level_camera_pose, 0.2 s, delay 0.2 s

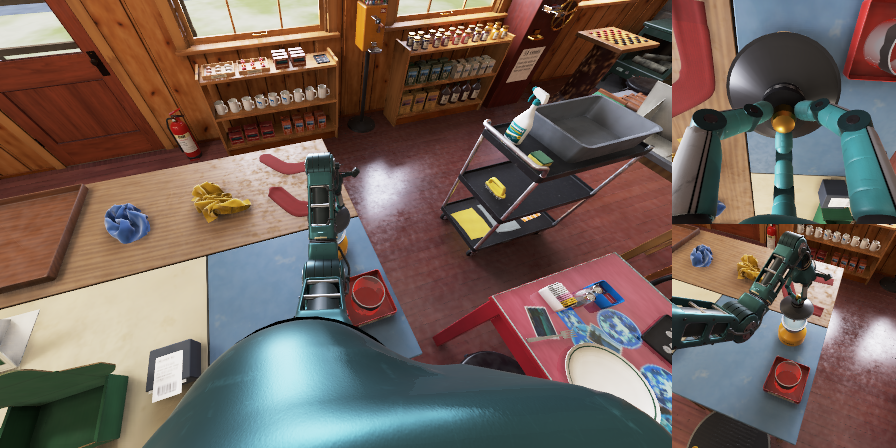R -25 629 522, 0 100 0, -15 0 -99, 25, tips 0 -21 152, 18 11 152, -18 10 152. Camera 1710, 0 81 58, 100 0 0
R494657380500600500485500401025t500500500i500500500m500500500

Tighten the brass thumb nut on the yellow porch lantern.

R494658381500600500448500414004t500522489i473484483m527484482
